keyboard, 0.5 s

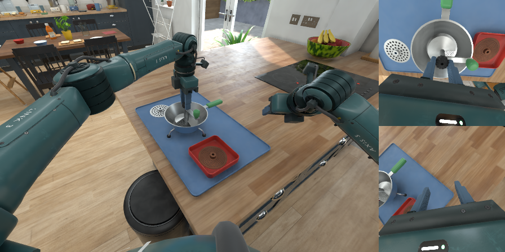R 277 311 421, 7 74 67, 100 0 -10, 61. L -14 349 527, 0 100 0, 41 0 -91, 29. Base. Head 11 41. Camera 486, 0 66 75, 100 0 0

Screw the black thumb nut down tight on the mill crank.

L> e64 x6
